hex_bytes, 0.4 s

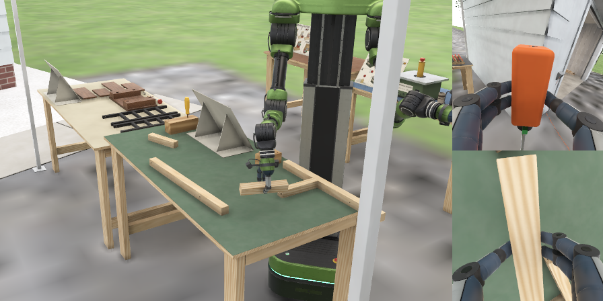R 159 914 1836, -6 96 27, -19 -27 94, 31, tips 0 -25 145, 12 23 146, -12 23 146. L 874 541 1600, 97 11 -23, -22 -8 -97, 35, tips 0 27 145, 12 -25 146, -12 -25 145. Base. Camera 1815, 0 38 92, 100 0 0

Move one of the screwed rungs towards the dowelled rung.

3965FC86F92485363DDE78008008008008008008008008007FF800804800800800D73800800800800800800800800800800800800
